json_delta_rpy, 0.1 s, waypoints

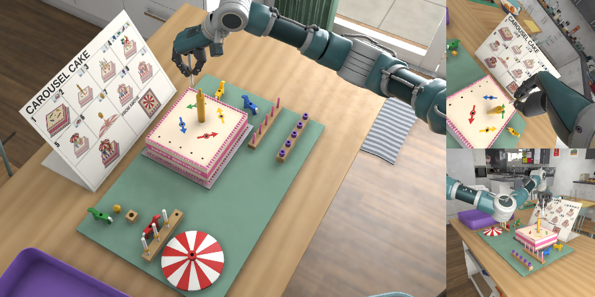R 533 -606 268, 0 -1 -100, 93 -36 0, 5, tips 15 36 124, 24 54 125, 6 58 125, -10 43 56, -22 42 51. Base. Camera 595 235 1143, -10 -56 -82, -99 17 0

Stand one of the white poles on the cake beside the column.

{"arm": {"position": {"x": -8.5, "y": -26.7, "z": -0.4}, "rotation": {"roll": 0.3, "pitch": 0.3, "yaw": 0.4}, "grip": 0.00, "thumb": {"thumb_x": -0.1, "thumb_y": 9.2, "thumb_z": -3.0}, "index": {"index_x": -1.4, "index_y": -3.7, "index_z": -1.9}, "middle": {"middle_x": -0.1, "middle_y": -6.5, "middle_z": -3.0}, "ring": {"ring_x": -0.1, "ring_y": 0.3, "ring_z": -0.4}, "little": {"little_x": 0.2, "little_y": -0.1, "little_z": -0.5}}, "base": {"forward": 0.0, "left": 0.1, "turn_left": 0.0}}
